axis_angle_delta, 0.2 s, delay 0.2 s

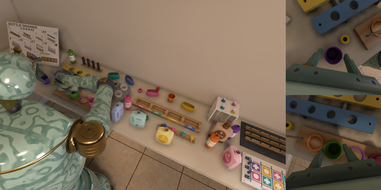R 492 117 59, 39 11 -91, 26 -97 0, 61. L 578 395 45, 21 -35 -91, -86 -51 0, 70. Base. Camera -170 -433 902, 67 7 -74, 19 -98 8

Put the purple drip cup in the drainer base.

right position: 0.0 0.0 0.0; rotation: 0.28 0.96 -0.09 0.1
left position: 0.0 0.0 -0.1; gripper: 4.7
base: 0.0 0.0 0.0
